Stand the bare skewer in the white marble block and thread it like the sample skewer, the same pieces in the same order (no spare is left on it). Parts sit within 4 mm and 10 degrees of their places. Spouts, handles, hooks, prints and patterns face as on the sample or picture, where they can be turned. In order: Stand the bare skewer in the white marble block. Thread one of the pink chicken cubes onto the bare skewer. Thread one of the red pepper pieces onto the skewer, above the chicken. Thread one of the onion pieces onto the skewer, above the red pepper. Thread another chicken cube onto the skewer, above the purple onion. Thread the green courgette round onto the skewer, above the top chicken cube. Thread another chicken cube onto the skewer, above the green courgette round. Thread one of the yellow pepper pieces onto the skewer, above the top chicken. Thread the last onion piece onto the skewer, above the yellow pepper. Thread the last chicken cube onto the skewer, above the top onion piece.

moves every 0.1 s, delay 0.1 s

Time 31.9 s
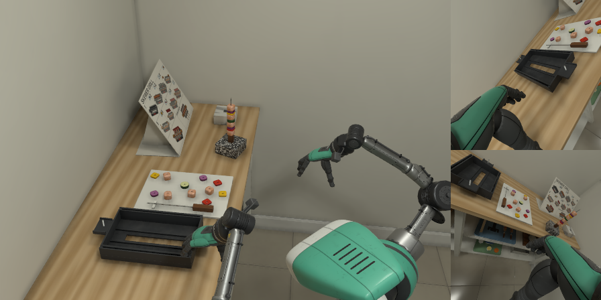C534 R579754577500600500417500556096t515488623i521606624m504606625r487607622l472604602e669749544 L489752486501600500583500445096t515512623i521394624m504394625r487393622l472396602e495744398

hold
R501498500 L501498500
R501494499e500499503 L501493499e499499502
R502489499e501495506 L502488498e498497504
R502484499501500501500e502489505 L502484498500500501500e499492503
R502481498e503484504 L502481499e502487501
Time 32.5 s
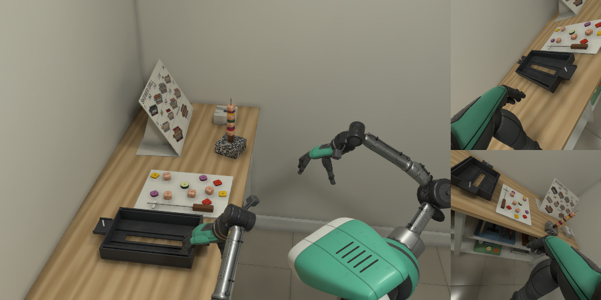C534 R579750577500600501417499556096t515488623i521606624m504606625r487607622l472604602e669746545 L489747486500600500583500445096t515512623i521394624m504394625r487393622l472396602e495742399

R501479498e503479503 L501479499e503483501
R501476500e503475502 L501476500501500500500e504481501
R501473500e502472501 L501473500e505480502
R500475499500500501500e503473500 L500475500e505479502
R500477500e504473499 L500477500e506479500
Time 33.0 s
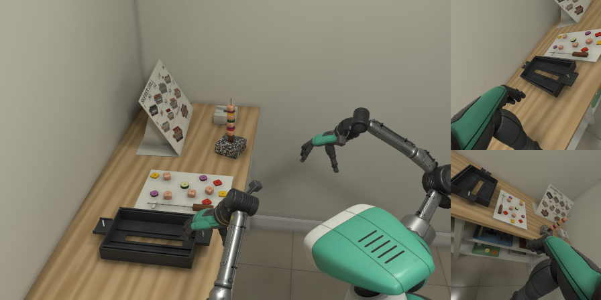C534 R580736576499600501417499556096t515488623i521606624m504606625r487607622l472604602e670733546 L490733486500600501583501445096t515512623i521394624m504394625r487393622l472396602e497731400

R500479500e504473499 L500479500e506479499
R500478500e503472498 L500478500e506478499
R500479500e503474498 L500479500e506479499
R500482500e503476498 L500482499e505481499
R500482500e503476498 L500482500e505482499
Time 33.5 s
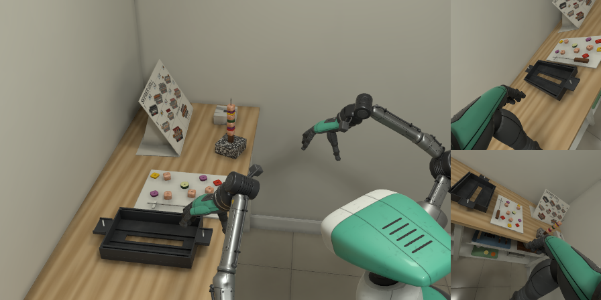C534 R580725576499600501417499556096t515488623i521606624m504606625r487607622l472604602e672718545 L490722486500600501583501445096t515512623i521394624m504394625r487393622l472396602e501720400

R500481500e503476498 L500481500e505482500
R500481500e503476498 L500481500e505482500
R500482500e503476498 L500482500e505482500
R500481500e503475498 L500482500e505481500
R500480500e503473497 L500480500e506480500
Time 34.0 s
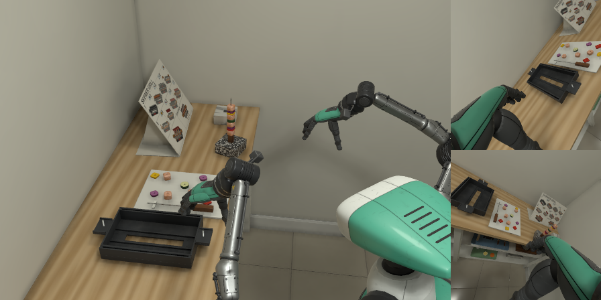C534 R580714576499600501417499556096t515488623i521606624m504606625r487607622l472604602e674704543 L490712486500600501583501445096t515512623i521394624m504394625r487393622l472396602e504710400

R500480500e502473497 L500480500e506480500
R500479500e502474498 L500480500e505481501
R500479500e502473498 L499479500e506480501
R500479500e502472497 L499479500e506479501
R500480500e501473498 L500480500e505480501
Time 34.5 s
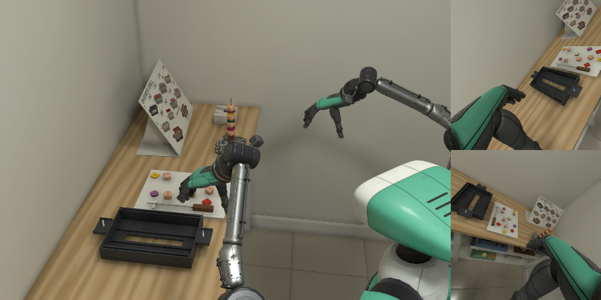C534 R580703577499600501417499556096t515488623i521606624m504606625r487607622l472604602e675689542 L490700486500600501583501445096t515512623i521394624m504394625r487393622l472396602e507699400

R500480500499500500500e501474498 L500480500e505481501
R500479500e500474498 L499479500e505481502
R499480500e500475498 L499480500499500500500e505482503
R499480500e500476498 L500480500e505482503
R500481501e500477498 L500481500e504483502
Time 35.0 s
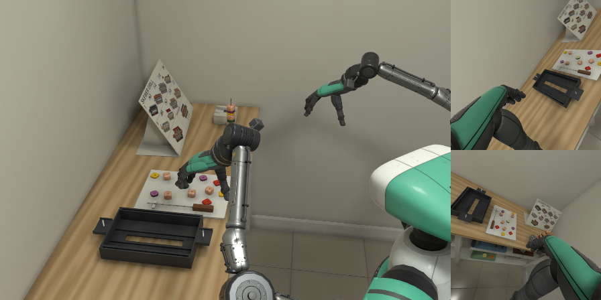C534 R579692577500600500417500556096t515488623i521606624m504606625r487607622l472604602e675675540 L489689486500600500583500445096t515512623i521394624m504394625r487393622l472396602e510689401

R500482500e500478499 L500482500e504484502
R499481500e500477499 L499482501e504484502
R499481500e500477499 L499481501e504484503
R500483500500500499500e500479500 L499483500e503486503
R500486501e501481500 L499487500e502488501
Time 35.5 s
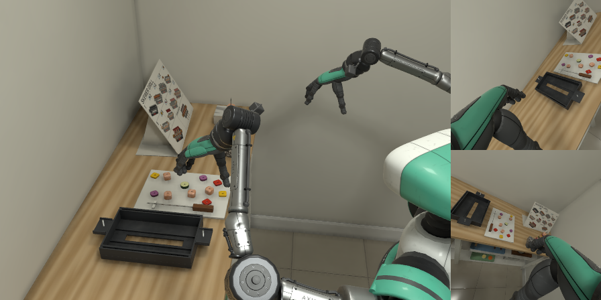C534 R579682577500600500417500556096t515488623i521606624m504606625r487607622l472604602e675663540 L489679486500600500583500445096t515512623i521394624m504394625r487393622l472396602e512680402

R499490501e501486500 L500491500e501493502
R499495500e500494501 L500495500e501500504
Le499503505
hold
hold
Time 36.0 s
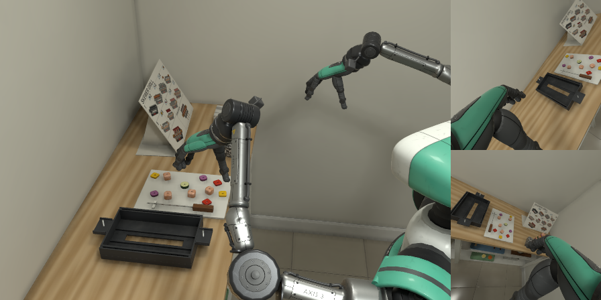C534 R579680577501600500417500555096t515488623i521606624m504606625r487607622l472604602e675659540 L489677486500600500583500445096t515512623i521394624m504394625r487393622l472396602e512679403

hold
R502498491
R503499481 L500499500
R503499471
R504498463
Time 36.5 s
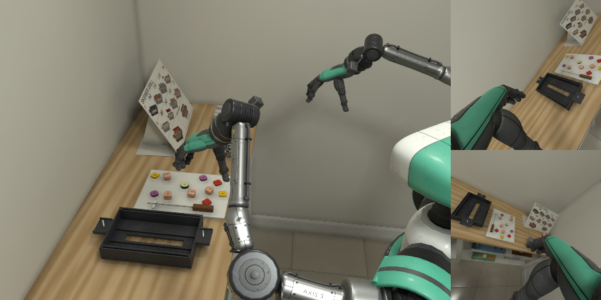C534 R579680570500600500417500556096t515488623i521606624m504606625r487607622l472604602e678660539 L489677486500600500583500445096t515512623i521394624m504394625r487393622l472396602e512679403

R505498455
R506499449
R507499447
R506499449
R505499455
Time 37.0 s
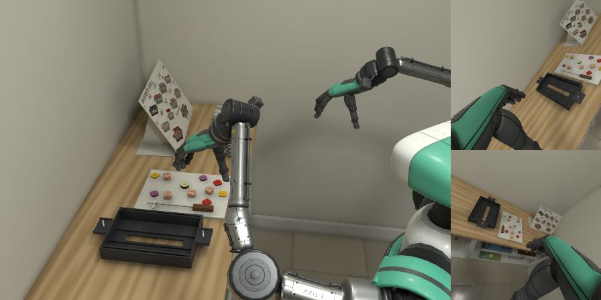C534 R582680543500600501417500556096t515488623i521606624m504606625r487607622l472604602e682660536 L489677486500600500583500445096t515512623i521394624m504394625r487393622l472396602e512679403

R504500462
R504499471
R503499479
R501500489
hold
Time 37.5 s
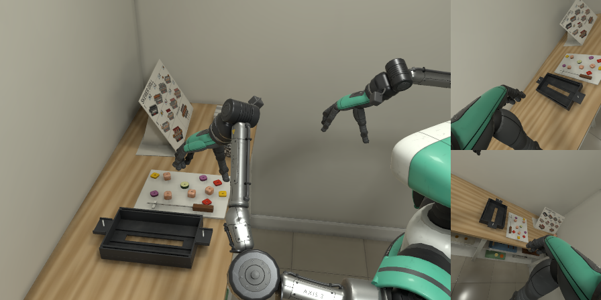C534 R583680529500600501417500556096t515488623i521606624m504606625r487607622l472604602e684656533 L489677486500600500583500445096t515512623i521394624m504394625r487393622l472396602e512679403

R500499500 L500499500500500499500
hold
hold
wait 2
B501499500
B503496499
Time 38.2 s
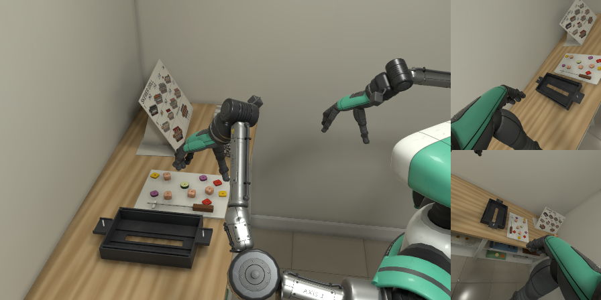C534 R583679529500600500417500556096t515488623i521606624m504606625r487607622l472604602e684656533 L489677486501600500583499445096t515512623i521394624m504394625r487393622l472396602e512679404

R500500501 B506492498
B510487497
B514483495
B517479494
B520475493
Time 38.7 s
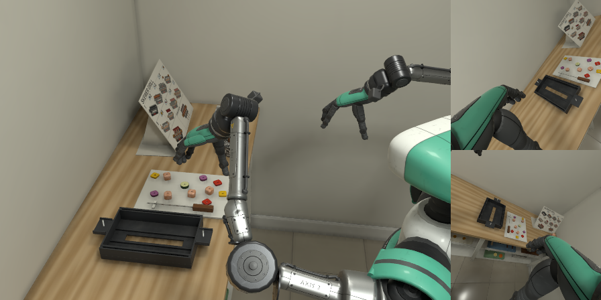C534 R584679537500600500418500557096t515488623i521606624m504606625r487607622l472604602e684656542 L489677496501600500583500444096t515512623i521394624m504394625r487393622l472396602e511679415

L500500501 B523471493
B526467492
B528463490
B531460489
B534458489
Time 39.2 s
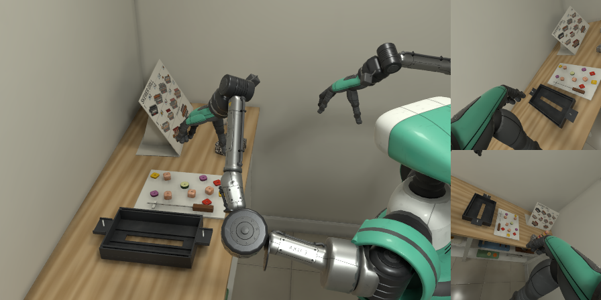C534 R585679561500600500420500559096t515488623i521606624m504606625r487607622l472604602e686656563 L489677522501600500581500441096t515512623i521394624m504394625r487393622l472396602e508679442

B536455489
B537452488
B539450487
B540449486
B541447486
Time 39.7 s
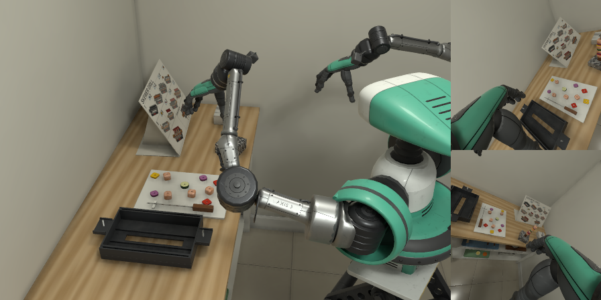C534 R589679595500600500422500563096t515488623i521606624m504606625r487607622l472604602e690656593 L491677561501600500578499437096t515512623i521394624m504394625r487393622l472396602e507679481

B542445486
B543445485
B544445485
B544444485
B543444486
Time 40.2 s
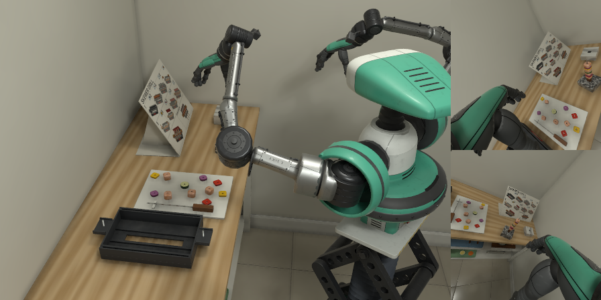C534 R596680635500600500426500567096t515488623i521606624m504606625r487607622l472604602e696656627 L496677606501600500574499433096t515512623i521394624m504394625r487393622l472396602e507679526

B542445486
B542446486
B541447486
B540449487
B539451487
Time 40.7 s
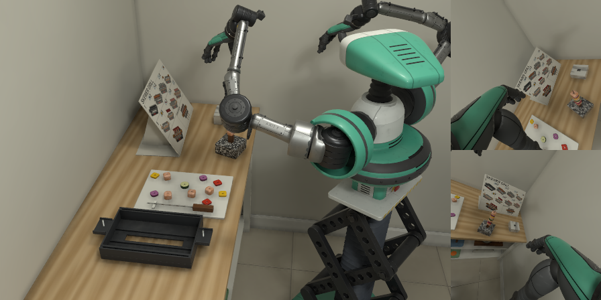C534 R604680674500600500430500571096t515488623i521606624m504606625r487607622l472604602e704656660 L503677650501600500571499429096t515512623i521394624m504394625r487393622l472396602e510679568

B537453487
B534456488
B532459490
B530462490
B528465491
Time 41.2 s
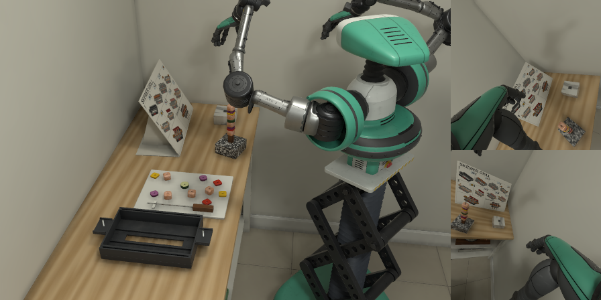C534 R613680705500600500433500574096t515488623i521606624m504606625r487607622l472604602e712656686 L511677686501600500567499426096t515512623i521394624m504394625r487393622l472396602e514679603

B525469492
B522473493
B518477493
B515480495
B512484496
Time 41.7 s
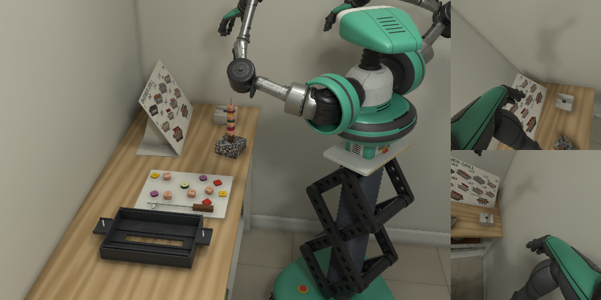C534 R619680725500600500435500576096t515488623i521606624m504606625r487607622l472604602e717656702 L516677709501600500565499424096t515512623i521394624m504394625r487393622l472396602e517679624

B509489497
B505494498
hold
hold
hold
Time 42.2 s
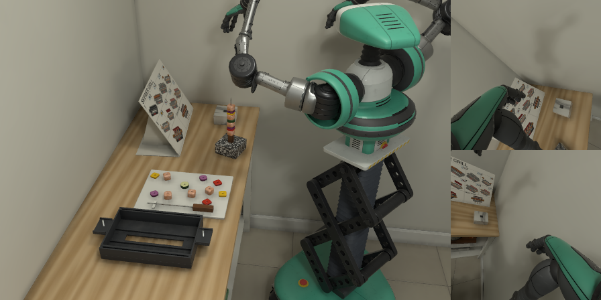C534 R621680730500600500436500577096t515488623i521606624m504606625r487607622l472604602e718656705 L518677715501600500565499424096t515512623i521394624m504394625r487393622l472396602e518679629

hold
hold
hold
hold
hold
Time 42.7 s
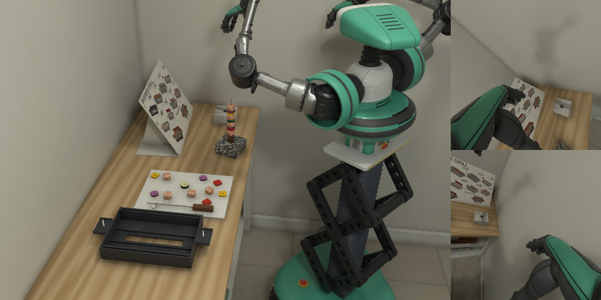C534 R621680730500600500436500577096t515488623i521606624m504606625r487607622l472604602e718656705 L518677715501600500565499424096t515512623i521394624m504394625r487393622l472396602e518679629

hold
hold
Li501500500r500511501l500502501
Li502500500m501500500r500542494l502524507
Li502500500m502500500r502564467l506554496
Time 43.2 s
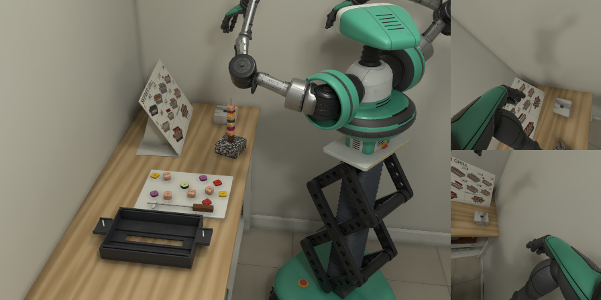C534 R621679730500600500436500577096t515488623i521606624m504606625r487607622l472604602e718656705 L518677715501600500565499424096t515512623i522394624m504394625r488400622l472397603e518679629

Lr503552448l507562468
Lr502523455l504538454
Li501500500r501503475l501512465
Ll500499484
Li500502501r500500496l501500495
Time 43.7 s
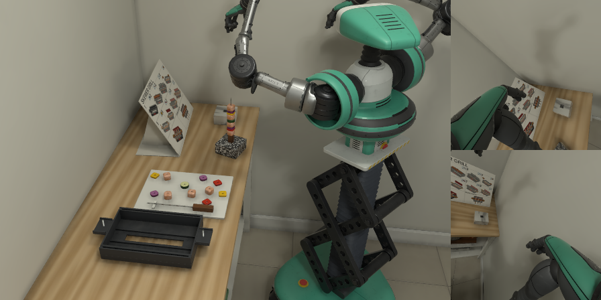C534 R621679730500600500436500577096t515488623i521606624m504606625r487607622l472604602e718656705 L518677715501600500565499424096t515512623i524395624m506394625r490460569l478461564e518679629

L498503496500501500500t500494501i500509501m500506500l501500496
L494508489500502499500t500489501i500515501m500512500
L490513480501504498500t500489501m500512500
L486517474501506498500t500487500i500510499m500512500
L482522467500507497500t500487500i500511500m500512500
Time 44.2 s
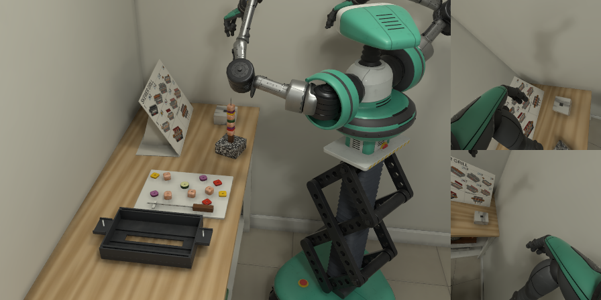C534 R621680730500600500436500577096t515488623i521606624m504606625r487607622l472604602e718656705 L515681709502600501561499421078t515501624i524409625m506406625r490460566l479461560e513685620

L480526462500508497500t500487500i500512500m500512500
L479528460501508496500t500487500i500512500m500512500
L479528459501509496500t500490500i500505500m500511500
L480528458501509496500t500497500i500504500m500505500
L481529458500509496500t500498500m500504500e505511445
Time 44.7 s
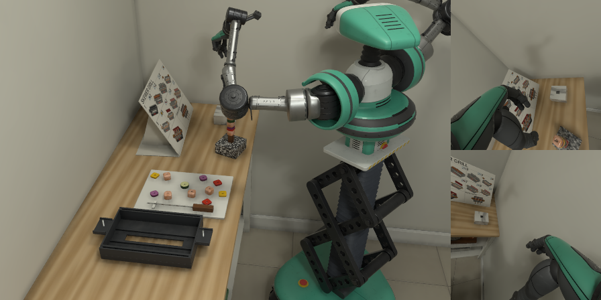C534 R621680730500600500436500577096t515488623i521606624m504606625r487607622l472604602e718656705 L504696688509600502548497412044t515483624i524424625m506424625r490460566l479461560e509698593

L482530458500508497500t500498500i500502500
L482529458501508497500t501486498i499507499m500508498r500500498l500500498
L483530458501509496500t500498500i500501500m500501500r500501500l501500500
L484530458501509496500i500499500r500500501l500500501
L485530458500508496500l500500501
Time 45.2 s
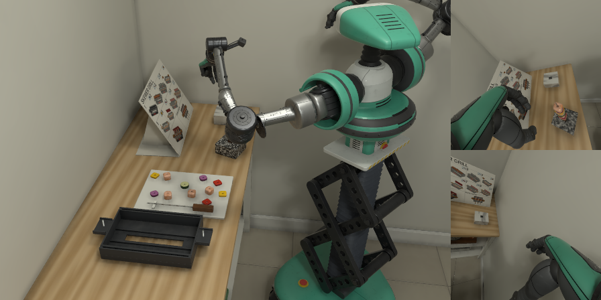C534 R621679730500600500436500577096t515488623i521606624m504606625r487607622l472604602e718656705 L494713665515599502533496406032t516476624i523429625m506429625r490460565l479461559e516697564

L486531458500508497500
L487531457501508497500
L489531457501508497500
L489531457501508497500
L490532457501508496500
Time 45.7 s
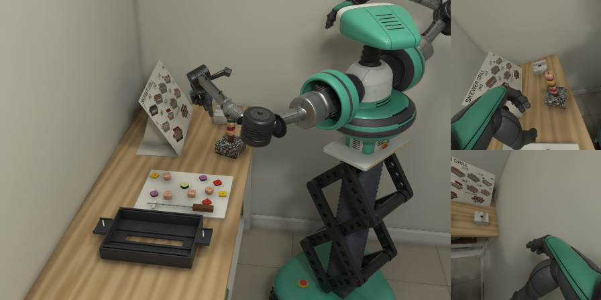C534 R621679730500600500436500577096t515488623i521606624m504606625r487607622l472604602e718656705 L486730642521598500518496402038t515480624i524426625m506427625r490460566l479461560e527684549

L490532457500508496500
L491531457500508497500
L491531457501508497500
L491532457501508497500
L491533457500508497500
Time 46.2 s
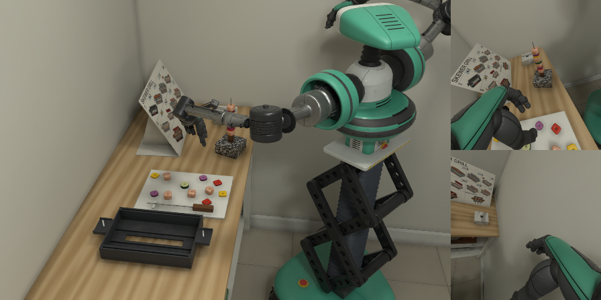C534 R621679730500600500436500577096t515488623i521606624m504606625r487607622l472604602e718656705 L480747618527596499504498400038t515480624i524426625m506427625r490460566l479461560e530682546

L491533458500507497500
L490534460501507497500
L489536462501507498500
L490536465500507498500
L491534469500506498500
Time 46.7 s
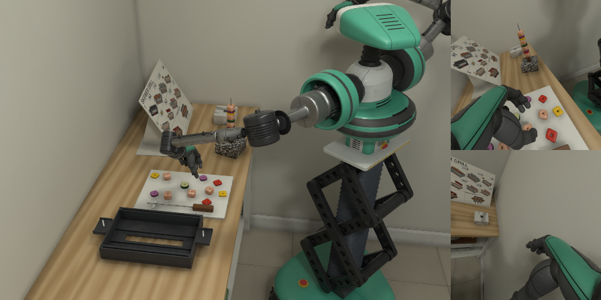C534 R621679730500600500436500577096t515488623i521606624m504606625r487607622l472604602e718656705 L475766596532595497490500400038t515480624i524426625m506427625r490460566l479461560e525690550

L492529475500504499500
L494524480499503499500
L496516486
L498510492500502500500
L499505496
